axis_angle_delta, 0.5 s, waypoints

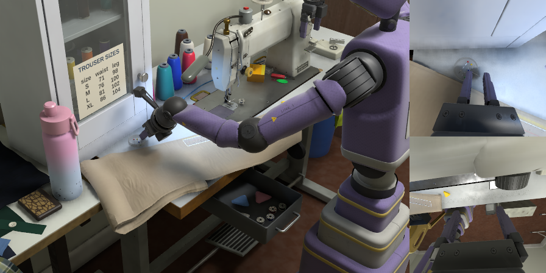R 397 -252 305, 0 0 -100, 0 -100 0, 68. L 535 326 144, 65 -6 -75, -9 -100 0, 20. Camera -397 1188 1020, 53 -63 -57, -76 -65 2

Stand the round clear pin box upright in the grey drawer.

right position: 0.0 0.0 0.0; rotation: 0.27 -0.87 -0.42 0.1
left position: 0.6 1.7 0.0; rotation: -0.03 0.18 0.98 0.5
